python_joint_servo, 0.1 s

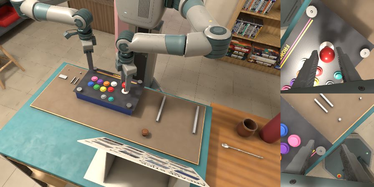R joints 81 38 -84 130 -95 95 -36, 455 -144 111, 0 0 -100, -80 -59 0, 60. L joints 96 29 -100 113 -88 82 39, 536 97 118, 0 1 -100, 70 72 0, 42. Torso joints 709. Base. Camera 1128 320 825, -62 -15 -77, -32 94 8
right.servo_j([1.421, 0.669, -1.458, 2.265, -1.654, 1.661, -0.620])
right.gripper.move(0.060)
left.servo_j([1.670, 0.514, -1.743, 1.968, -1.538, 1.429, 0.674])
left.gripper.move(0.042)
torso.move(0.709)
base.move(0.000, 0.000, 0.000)

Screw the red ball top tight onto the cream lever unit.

right.servo_j([1.420, 0.668, -1.460, 2.265, -1.656, 1.661, -0.621])
left.servo_j([1.675, 0.516, -1.753, 1.967, -1.533, 1.418, 1.343])
torso.move(0.710)
